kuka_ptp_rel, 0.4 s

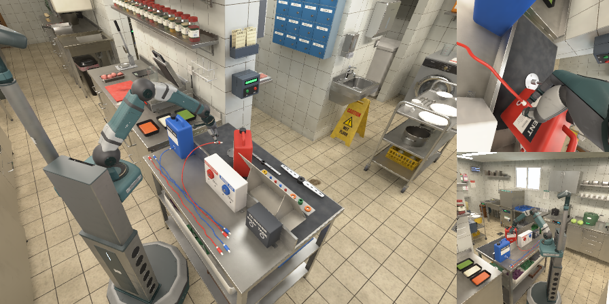R joints 32 36 95 25 -60, 547 -336 237, -23 -47 -85, 89 26 -39, 5, tips 14 29 125, 16 53 126, 7 45 62. Torso joints 812. Base. Camera -549 -802 1138, 72 26 -64, 34 -94 1

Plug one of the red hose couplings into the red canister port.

PTP_REL {A1 0.10, A2 9.41, A3 -9.21, A4 0.22, A5 1.38}
GRIP(0.0)
